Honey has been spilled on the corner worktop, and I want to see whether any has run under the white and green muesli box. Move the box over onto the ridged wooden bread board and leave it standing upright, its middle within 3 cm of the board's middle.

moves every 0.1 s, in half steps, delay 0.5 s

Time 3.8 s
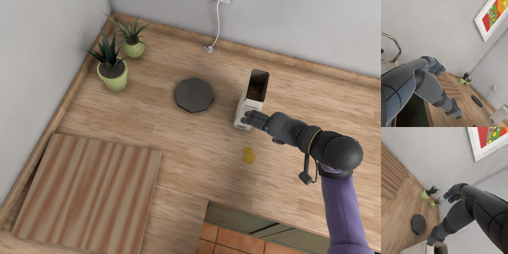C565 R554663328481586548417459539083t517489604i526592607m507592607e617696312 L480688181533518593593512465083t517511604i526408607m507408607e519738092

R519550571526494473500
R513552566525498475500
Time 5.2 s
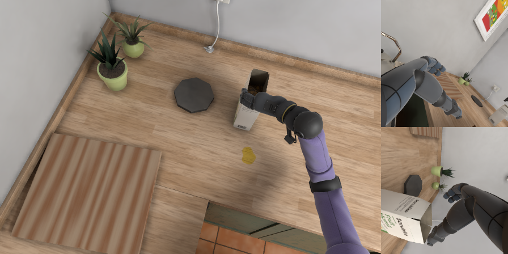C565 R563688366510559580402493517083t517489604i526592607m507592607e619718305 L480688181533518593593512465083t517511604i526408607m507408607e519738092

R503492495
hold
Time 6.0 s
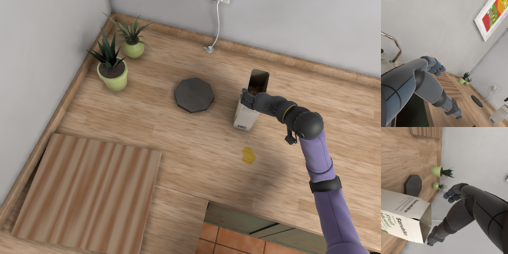C565 R563687366510559580402493517083t517489604i526592607m507592607e619718305 L480688181533518593593512465083t517511604i526408607m507408607e519738092

R508524540
R510534541
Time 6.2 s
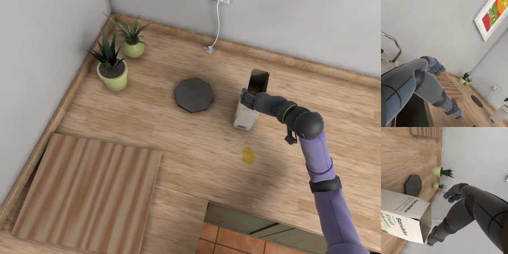C565 R563687366510559580402493517083t517489604i526592607m507592607e619718305 L480688181533518593593512465083t517511604i526408607m507408607e519738092

R512536538
R511532531
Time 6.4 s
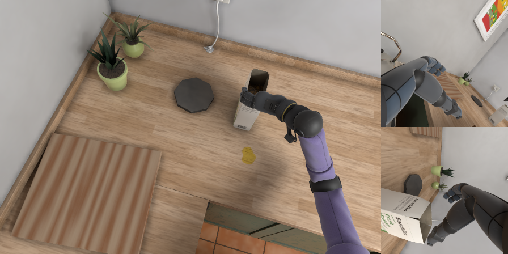C565 R563688368510559580402493517083t517489604i526592607m507592607e619718305 L480688181533518593593512465083t517511604i526408607m507408607e519738092

R509526523
R507520517
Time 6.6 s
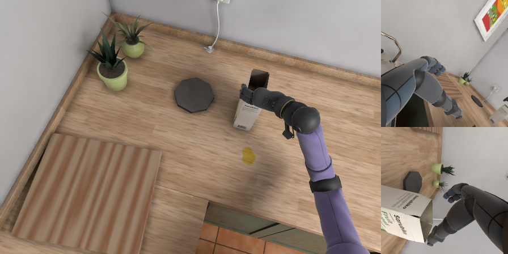C565 R564690372511559580402493519083t517489604i526592607m507592607e619717305 L480688181533518593593512465083t517511604i526408607m507408607e519738092

R507514513
R505508507
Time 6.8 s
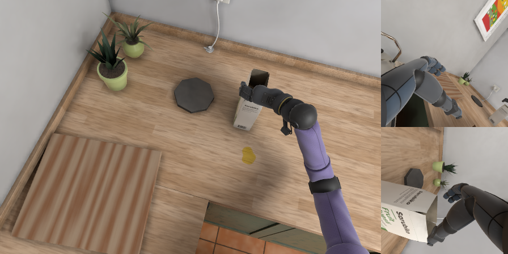C565 R565694377511559580402493519083t517489604i526592607m507592607e619719304 L480688181533518593593512465083t517511604i526408607m507408607e519738092

R504502502
hold
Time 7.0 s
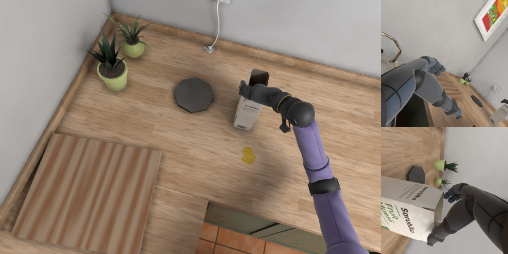C565 R565698380511559580402493518083t517489604i526592607m507592607e619720304 L480688181533518593593512465083t517511604i526408607m507408607e519738092

hold
Rt500504501i500495500m500495500
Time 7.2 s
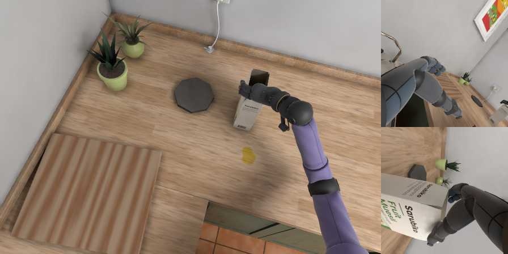C565 R566700382511559580402493518083t517489604i526592607m507592607e619721303 L480688181533518593593512465083t517511604i526408607m507408607e519738092

hold
Ri500495500m500495500
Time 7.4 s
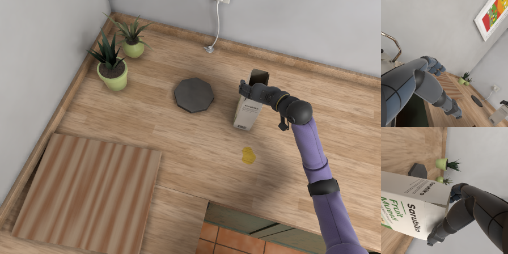C565 R566701383511559580402493518083t517489604i526592607m507592607e619722303 L480688181533518593593512465083t517511604i526408607m507408607e519738092

Rt500507501i500495500m500495500
Ri500495500m500495500
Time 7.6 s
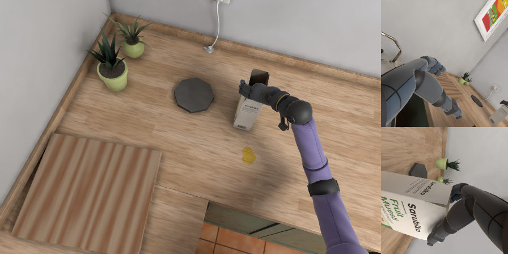C565 R566701383511559580402493518083t517489604i526592607m507592607e619722303 L480688181533518593593512465083t517511604i526408607m507408607e519738092

Rt500506500i500495500m500495500
Rt500499500i500495500m500495500
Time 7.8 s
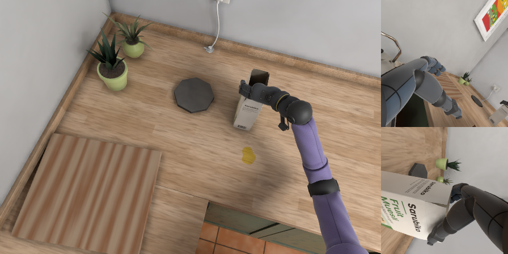C565 R566701383511559580402493518083t517490604i526591607m507591607e619722303 L480688181533518593593512465083t517511604i526408607m507408607e519738092

Ri500495500m500495500
Ri500495500m500495500
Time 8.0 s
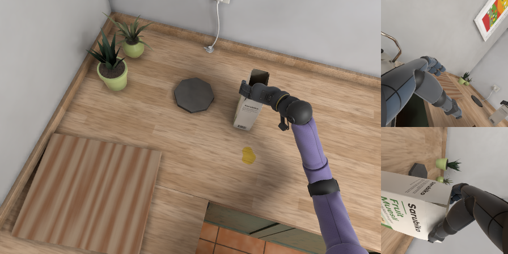C565 R566701383511559580402493518079t517493605i526587607m507587607e619722303 L480688181533518593593512465083t517511604i526408607m507408607e519738092

Ri500495500m500495500
Ri500495500m500495500
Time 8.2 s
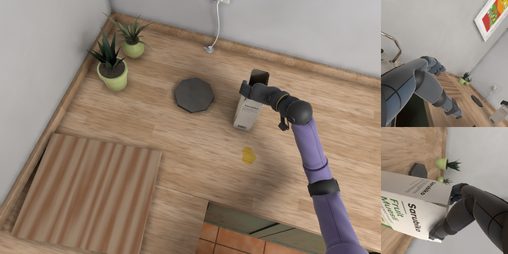C565 R566701383511559580402493518072t517497606i526584607m507584607e619722303 L480688181533518593593512465083t517511604i526408607m507408607e519738092

Rt500507501i500496500m500498500
Rt500522502i500487499m500494500
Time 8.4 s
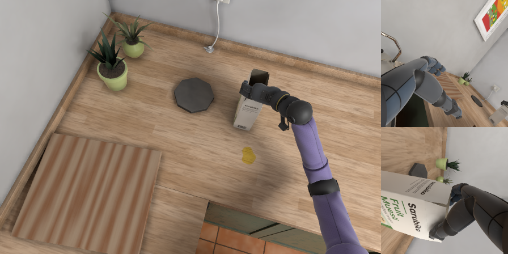C565 R566701383511558580402493518068t517498606i526582607m507582607e619722303 L480688181533518593593512465083t517511604i526408607m507408607e519738092

Rt501536499i500478496m500489499
Rt501538497i500474494m500486498
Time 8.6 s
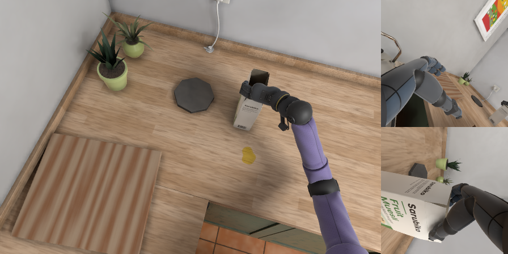C565 R566701383511558580402493518067t517495606i526578607m507578607e619722303 L480688181533518593593512465083t517511604i526408607m507408607e519738092

Ri500473494m500485498
hold
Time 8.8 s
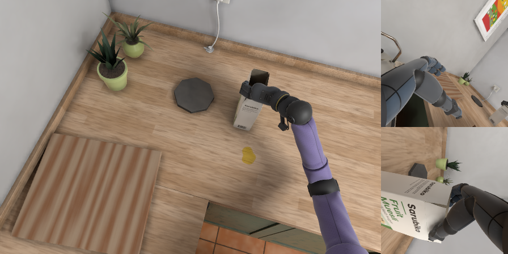C565 R566701383511558580402493518066t517495606i526577607m507577607e619722303 L479688181533518593593512465083t517511604i526408607m507408607e519738092

R502490496m500485498
R502482496
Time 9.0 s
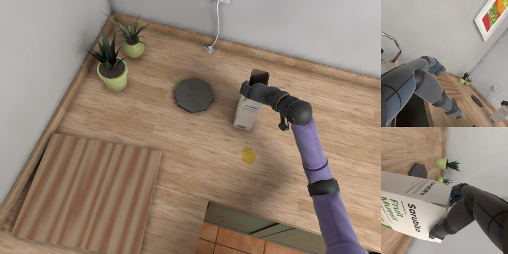C565 R566701383511559580402493518062t517499606i526577607m507577607e619722303 L480688181533518593593512465083t517511604i526408607m507408607e519738092

R502466496504500500500
R501448494507500499500
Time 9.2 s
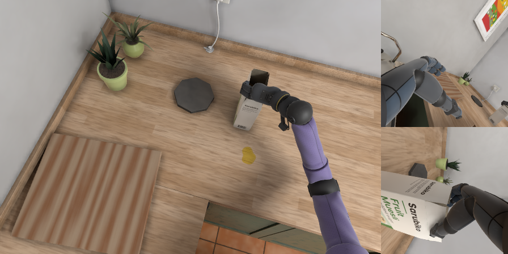C565 R566701383511558580402493519060t517500606i526576607m507576607e619722303 L480688181533518593593512465083t517511604i526408607m507408607e519738092

R502438492
R502436492
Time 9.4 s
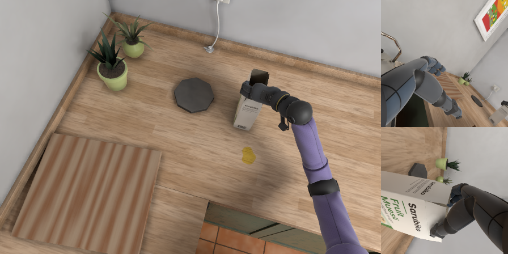C565 R566701383511558580402493519060t517500606i526576607m507576607e619722303 L480688181533518593593512465083t517511604i526408607m507408607e519738092

R503452495
R502468496
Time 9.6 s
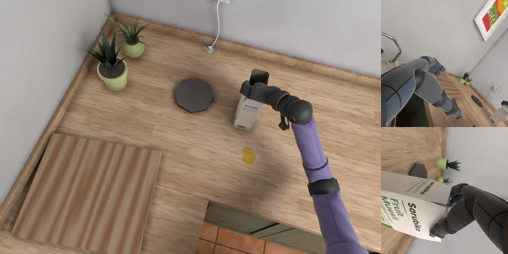C565 R566701383511559580402493519060t518500606i526576607m507576607e619721303 L479688181533519593593512465083t517511604i526408607m507408607e519738092

hold
hold
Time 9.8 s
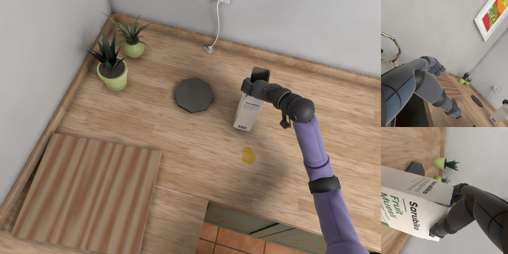C565 R566697383511557581402493518060t518500607i526576607m507576607e619719304 L480688181533518593593512465083t517511604i526408607m507408607e519738092

R503492495
hold
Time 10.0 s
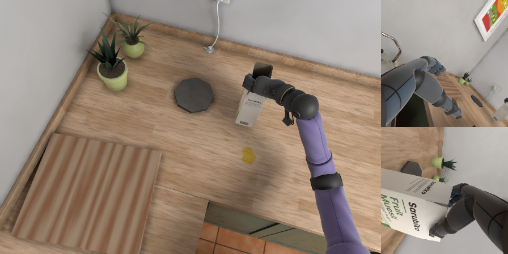C565 R566690383511557582402493518060t518500606i526576607m507576607e619715306 L480688181533518593593512465083t517511604i526408607m507408607e519738092

hold
hold
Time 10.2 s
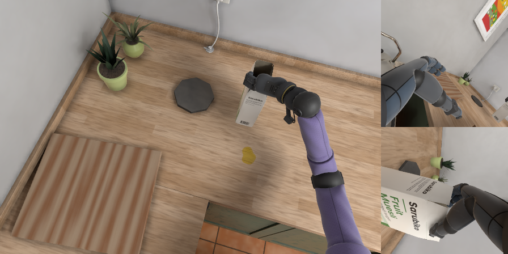C565 R566688383511557582402493518060t518500607i526576607m507576607e619713307 L480688181533518593593512465083t517511604i526408607m507408607e519738092

R494492490t499536496
R485490485
